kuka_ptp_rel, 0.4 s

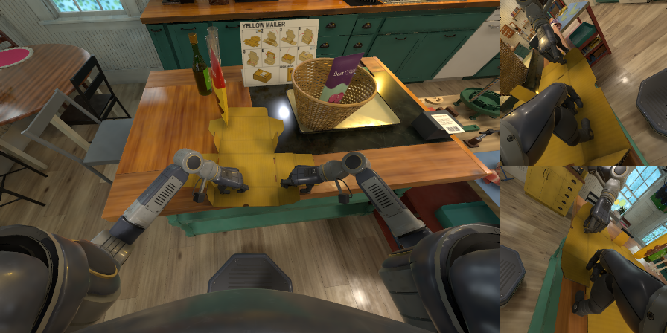R joints 78 44 -95 92 88 -70 -72, 395 -167 5, 1 18 -98, 17 97 18, 30, tips 16 16 107, 16 78 107, 6 43 74, -9 40 66, -21 39 59. L joints 54 33 -85 96 62 -75 -53, 388 60 -2, 0 -1 -100, -7 100 -1, 13, tips 17 -27 107, 17 -67 107, 6 -43 74, -10 -40 66, -22 -39 60. Torso joints 640. Base. Head 0 57. Camera 100 -1 628, 54 0 -84, 0 -100 0

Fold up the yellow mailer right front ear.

R: PTP_REL {A1 -3.12, A2 -0.76, A3 -0.37, A4 2.38, A5 -3.50, A6 1.99, A7 5.30}
L: GRIP(23.1)
